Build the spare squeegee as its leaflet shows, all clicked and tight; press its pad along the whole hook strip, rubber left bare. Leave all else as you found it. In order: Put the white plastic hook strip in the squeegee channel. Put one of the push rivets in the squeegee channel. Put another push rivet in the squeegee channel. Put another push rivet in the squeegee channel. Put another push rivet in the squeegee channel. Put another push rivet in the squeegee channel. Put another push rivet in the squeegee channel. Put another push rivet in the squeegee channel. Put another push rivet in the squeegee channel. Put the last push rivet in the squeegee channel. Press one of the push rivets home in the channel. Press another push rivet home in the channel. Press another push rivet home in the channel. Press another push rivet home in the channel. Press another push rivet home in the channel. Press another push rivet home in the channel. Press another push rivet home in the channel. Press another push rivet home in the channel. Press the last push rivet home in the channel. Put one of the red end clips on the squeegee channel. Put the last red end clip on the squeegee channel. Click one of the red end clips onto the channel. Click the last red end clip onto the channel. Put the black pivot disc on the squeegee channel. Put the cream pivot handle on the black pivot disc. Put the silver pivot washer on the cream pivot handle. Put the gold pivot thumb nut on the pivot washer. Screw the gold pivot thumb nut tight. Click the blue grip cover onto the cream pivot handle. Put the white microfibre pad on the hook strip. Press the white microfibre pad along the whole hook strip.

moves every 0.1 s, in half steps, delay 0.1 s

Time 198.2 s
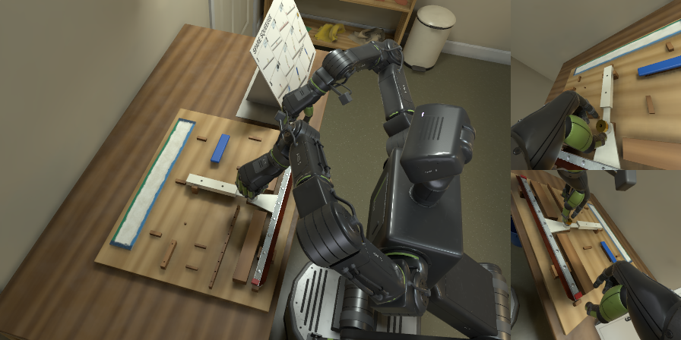C553 R538716454501600499405500470018t515524624i516570625m506543574r490540566l479539560e611694512 L507719400500600500597500525018t515477625i515430625m506456574r490460566l479461559e537651331

L499512498
hold
L501500497
hold
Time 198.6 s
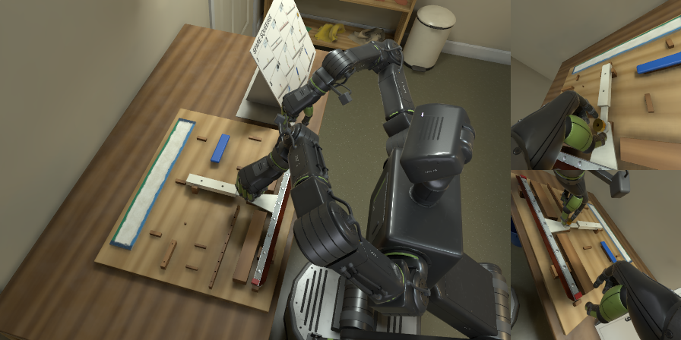C553 R538716454501600499405500470018t515524624i516570625m506543574r490540566l479539560e611694512 L507721400500600500597500525018t515477625i515430625m506456574r490460566l479461559e536652332

hold
Lt500494500i500505500
hold
Li500505500
Lt500500499i500505500
Lt500497499i500502499
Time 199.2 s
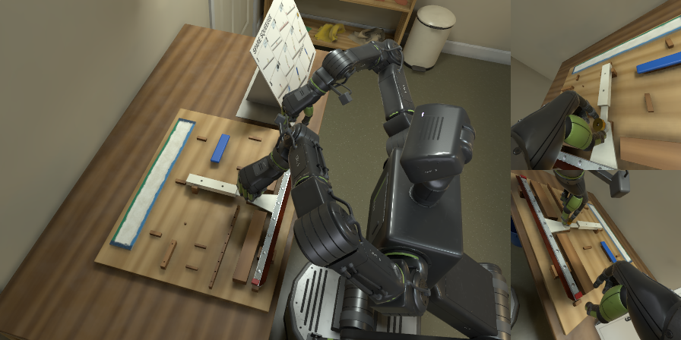C553 R538716455501600499405500470018t515524624i516570625m506543574r490540566l479539560e611694512 L507721400500600500597500525012t515473624i515435626m506457574r490460566l479461559e536652332

Lt500492498i501506498m500500499r500500499l500500499
Lt501487497i502510497m500500497r500500497l500500497
Lt501486497i502512497l501500497
L499498498500510500500m500500497r500500497
L499498498500530500500m500500497r500500497l501499498e497504473
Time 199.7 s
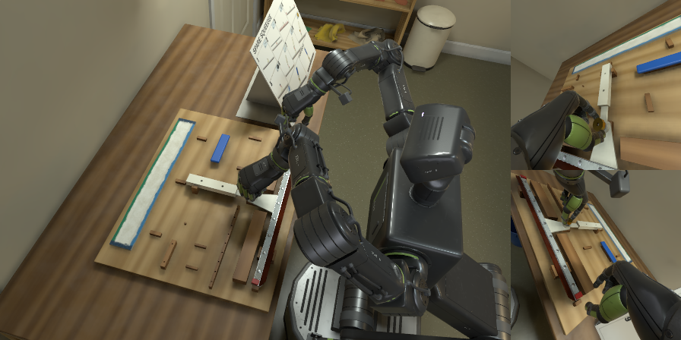C553 R538716455501600499405500470018t515524624i516570625m506543574r490540566l479539560e611694512 L507721400500600499597500522010t515471624i516436625m507456571r490460563l479461556e536652331

L499498498500556500500t502487496i502512496m500500497l501499498
L499500498500580500500t501487496m500500497r500500497l500500498
L499500498500596500500i502513496m500500497r500500497l500500498e468544409
L499500498500604500500
